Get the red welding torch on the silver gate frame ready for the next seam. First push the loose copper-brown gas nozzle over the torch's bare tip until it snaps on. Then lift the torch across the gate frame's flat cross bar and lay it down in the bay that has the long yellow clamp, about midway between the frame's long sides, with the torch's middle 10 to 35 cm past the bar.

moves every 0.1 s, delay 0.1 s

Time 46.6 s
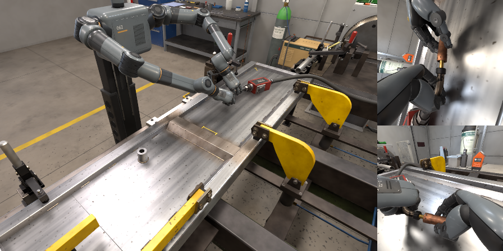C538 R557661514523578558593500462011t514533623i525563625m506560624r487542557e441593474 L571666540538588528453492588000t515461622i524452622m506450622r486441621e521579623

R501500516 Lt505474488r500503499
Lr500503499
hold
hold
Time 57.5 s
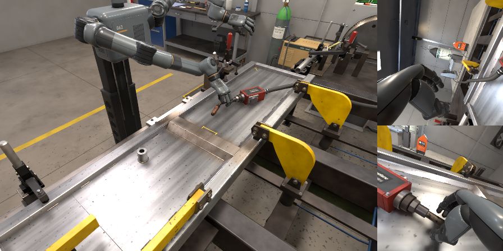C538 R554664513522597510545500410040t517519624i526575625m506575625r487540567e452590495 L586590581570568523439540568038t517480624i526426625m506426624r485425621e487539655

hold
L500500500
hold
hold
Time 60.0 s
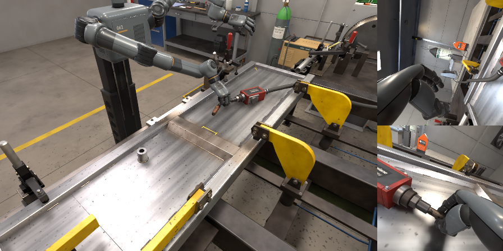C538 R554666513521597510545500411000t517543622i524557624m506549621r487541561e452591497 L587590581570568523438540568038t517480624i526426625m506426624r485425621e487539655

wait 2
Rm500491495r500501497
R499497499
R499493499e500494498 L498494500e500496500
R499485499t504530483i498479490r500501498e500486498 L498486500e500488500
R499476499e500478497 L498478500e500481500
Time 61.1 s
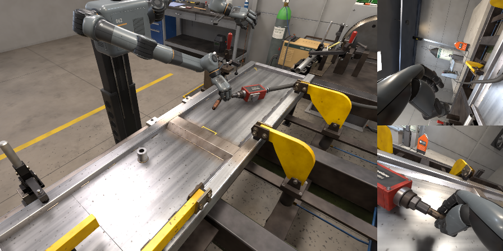C538 R554653513519598510545500411000t517542622i524558625m506548622r486544557e452578496 L587577581570568523438540568038t517480624i526426625m506426624r485425621e486528655

R499474499e499478494 L497478499e500479500
R498478499e499481495 L497482500e501481500
R497485499e498487495 Le502487500
hold
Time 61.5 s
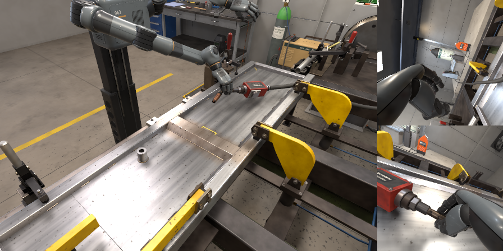C538 R554646514518598510546500411000t517541622i525559625m506548622r486544557e452571497 L587571581569568523438540568038t517480624i526426625m506426624r485425621e487520655

hold
R498494498i498476489m500494496
hold
hold
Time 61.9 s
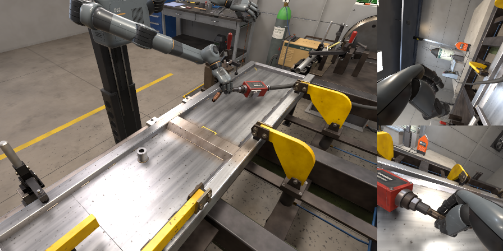C538 R554647514518598510546500411000t517541622i525559625m506548622r486544557e452571497 L587571581569568523438540568038t517480624i526426625m506426624r485425621e487520655

R497488498
R497481498501502496500
R496471498500502497500
R495460498500502498500
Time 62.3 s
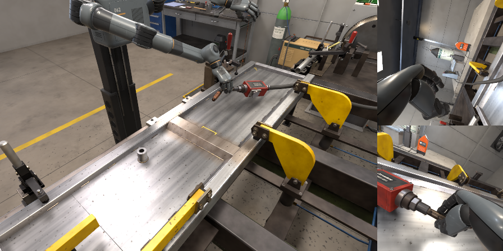C538 R554643513517598509545501411000t517541622i525559625m506548622r486544557e453568496 L588571581569568523438540568038t517480624i526426625m506426624r485425621e487520655

R494450497500502498500i498474488e501474481
R493443497500503498500e501469482
R493439497499503498500i498475488m500494497
R492439497499502499500t505534482i498477490m500490493
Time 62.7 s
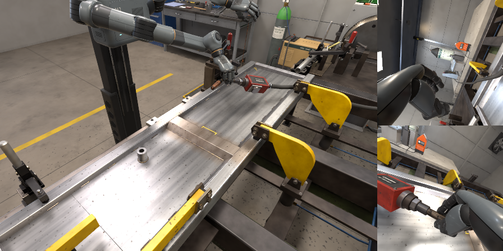C538 R553626513512599507544501410000t518540623i525561626m506549622r486544557e454558492 L588571581569568523438540568038t517480624i526426625m506426624r485425621e487520655

R490437496499502499500
R488436495499503499500e498469490 L490494500
R485435493499503499500e498471492 L488493498
R485435493499503499500e498473495
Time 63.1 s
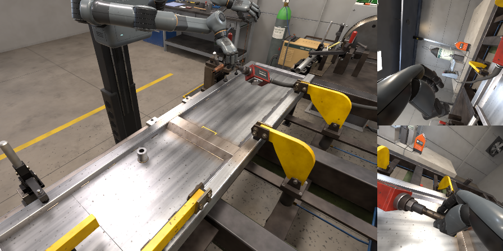C538 R553605514507600505543501410000t519542623i525561626m506548622r486544557e454547492 L589572582569569523438540568038t517480624i526426625m506426624r485425621e487520655

R485434493498503500500e498472499
R485434493498503500500e497469502
R485432494498503499500e497469504
R484431494498504499500e496472507
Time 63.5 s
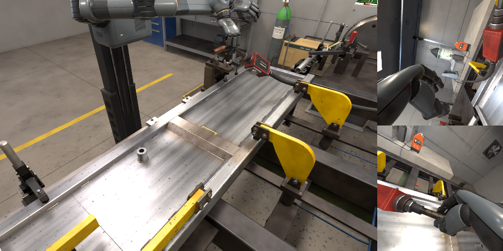C538 R552584513501600502543502410000t519542623i525561626m506548621r486544557e454537495 L589572581569569523438540568038t517480624i526426625m506426624r485425621e487520655

R483430493498504499500e497471511
R483431492498504499500e495472514
R483436484498504500500e496476513
R481437474497505501500e494477510
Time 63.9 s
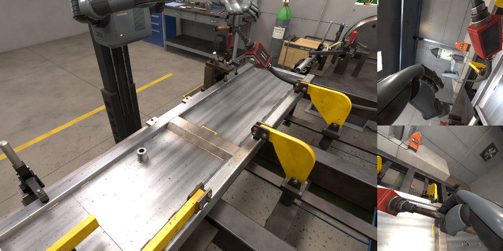C538 R551563512496600500541501409000t518543622i524556624m506550622r486543557e454527503 L589572581569569523438540568038t517480624i526426625m506426624r485425621e487520655

R477445461497505502500e493480501
R473455451497506501500e492485492
R472468442497506501500e492491484
R471477438497506501500e492494481
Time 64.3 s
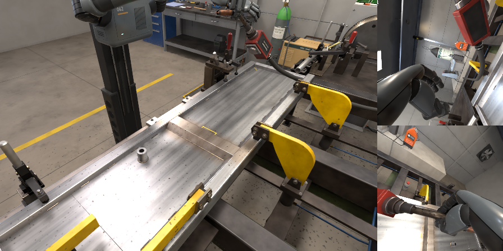C538 R548549500490599497538502408000t517544622i524555624m506552623r486543557e452523499 L590572583569569522438540568038t517480624i526426625m506426624r485425621e487520655

R468482435497507501500e491496478
R467489437498507501500e492500479
R467491442498506502500e489499478
R467492449498505503500e486497476
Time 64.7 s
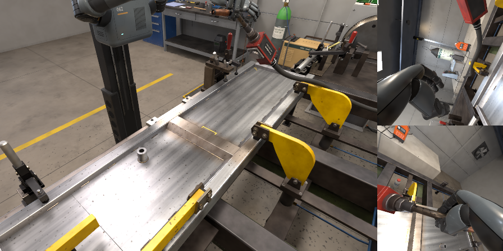C538 R539548472485599496533502406000t517544622i524555624m506552623r486543556e447523486 L587571579569568523439540568038t517480624i526426625m506426624r485425621e487520655

R467490457497505502500e482496471
R465491462497505502500e477498467
R460491462497505503500e475500466 L494497507
R455493458497505503500e472500467
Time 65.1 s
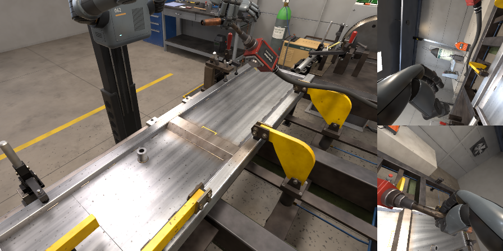C538 R531549457481598495530501405000t516544622i524554624m506552623r486543556e439523472 L589572581569569523438540568038t517480624i526426625m506426624r485425621e487520655

R451494453498505502500e469499468
R448493452498504501500e467498469 L487492496
R448492458499504501500e466500472 L487492498
R453489466498504500500e468499477 L489494504
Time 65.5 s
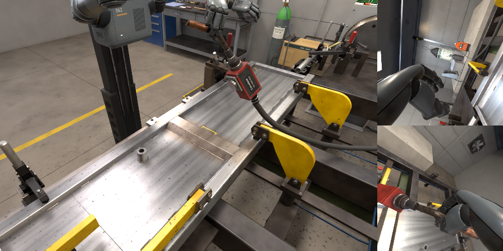C538 R516554437475597495527501404000t518545622i524557625m506550622r486543557e427524459 L588571579569568523439540568038t517480624i526426625m506426624r485425621e487520655

R459486471e468498480 L494497510
R462490471498503501500e468501482 L497498511
R460494467498503502500e469502484 L496498507
R456499462498504501500e467503485
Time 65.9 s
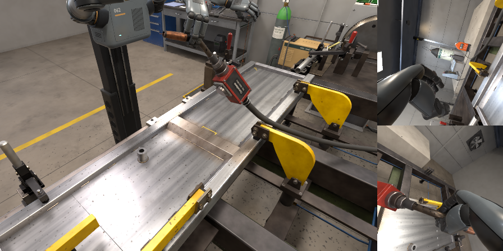C538 R502554424474596494525501403000t516545622i524555624m506552623r486543557e415526451 L588571582569568523438540568038t517480624i526426625m506426624r485425621e486520655

R451502460498504500500e465503486
R449504462498504501500e464503488 L489493499
R448506465e465504489 L490494501
R450508469497504500500t506528483e464507490
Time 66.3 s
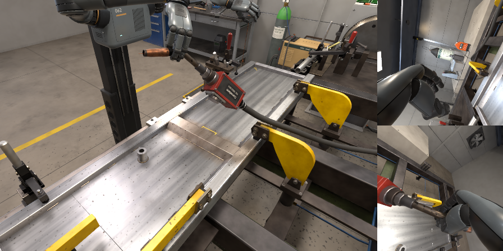C538 R488561409472596495525502403000t515545621i524554623m506553623r486543557e401528445 L588571580569568523438540568038t517480624i526426625m506426624r485425621e487520655

R456508474e467506493
R462508479e472503496
R469504484e480502498
R475498488e487502499
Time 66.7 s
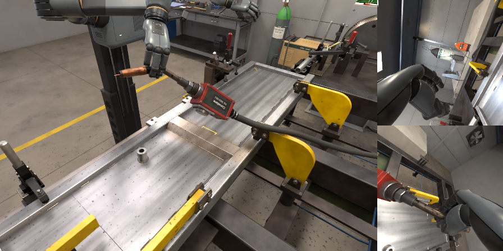C538 R475569399472596494524501403000t515545621i524553623m506553623r486543557e390531443 L588571581569568523438540568038t517480624i526426625m506426624r485425621e487520655

R480492493e493499500
Re497499500
hold
hold
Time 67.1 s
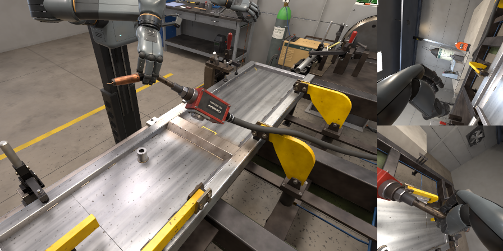C538 R473571396472596494524501403000t515545621i524552623m506554623r486543557e388532443 L588571580569568523438540568038t517480624i526426625m506426624r485425621e487520655

hold
hold
hold
hold
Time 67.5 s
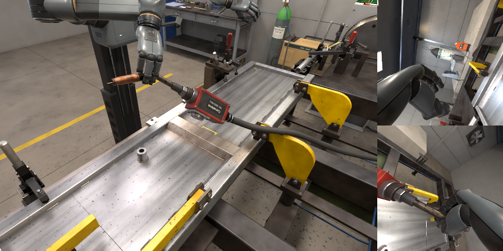C538 R473571396472596494524501403000t514545621i524552623m506554623r486543557e388532443 L588571580569568523438540568038t517480624i526426625m506426624r485425621e487520655

hold
hold
hold
hold
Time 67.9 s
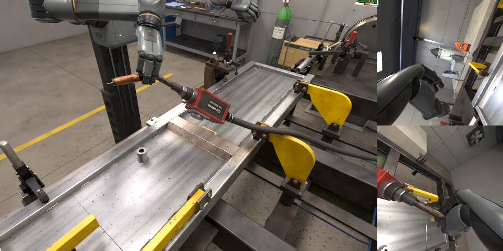C538 R473571396472596494524501403000t514545621i524552623m506554623r486543557e388532443 L588571580569568523438540568038t517480624i526426625m506426624r485425621e487520655

hold
hold
hold
hold
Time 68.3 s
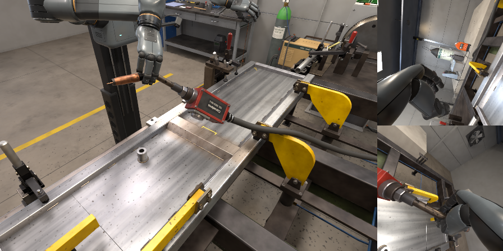C538 R473571396472596494524501403000t514545621i524552623m506554623r486543557e388532443 L588571580569568523438540568038t517480624i526426625m506426624r485425621e487520655

hold
hold
hold
hold
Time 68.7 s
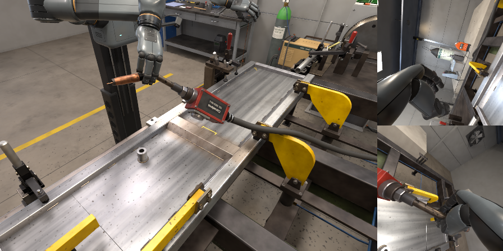C538 R473571396472596494524501403000t514545621i524552623m506554623r486543557e388532443 L588571580569568523438540568038t517480624i526426625m506426624r485425621e487520655

hold
hold
hold
R487494498e497497501
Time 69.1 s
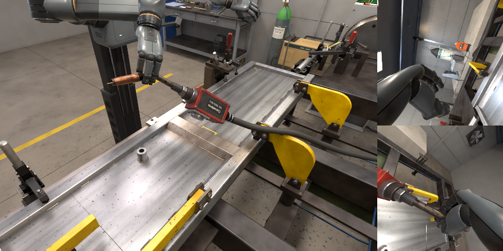C538 R473571396472596494524501403000t514545621i524552623m506554623r486543557e388532443 L588571580569568523438540568038t517480624i526426625m506426624r485425621e487520655

R485501497e494500500
R482512495e491505499
R480521493499504499500e489509498
R478529492e487510498
